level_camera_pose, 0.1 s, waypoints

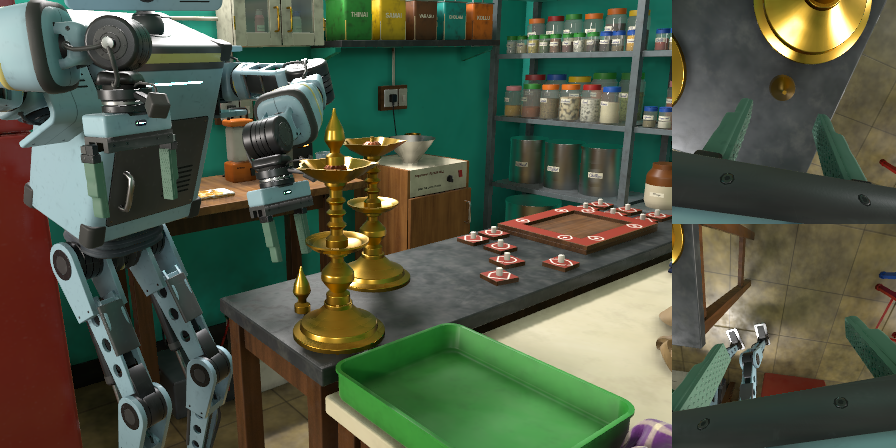R -281 185 824, 0 100 0, -53 0 -85, 110. L -89 337 1048, 17 97 -18, -72 0 -69, 58. Base. Camera 449, -1 26 96, 100 2 0
R430546456500600500447500415110 L478584512517597482428500431058 B500500500

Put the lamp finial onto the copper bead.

L480597510517597483428500430058 B500500501
